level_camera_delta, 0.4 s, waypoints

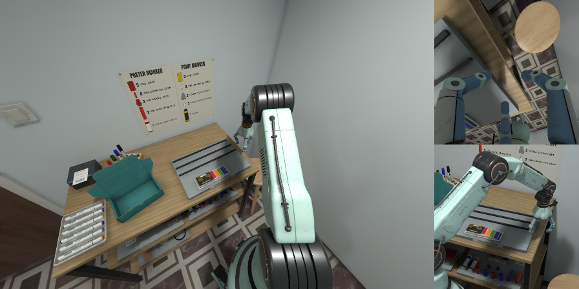R 166 648 655, 0 100 -1, 86 0 -51, 68, tips 0 -38 147, 33 19 147, -46 22 146. Base. Camera 713, 0 70 71, 100 0 0

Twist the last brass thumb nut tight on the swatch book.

R504428482500500500492t500500500i500500500m512496501 B500500500
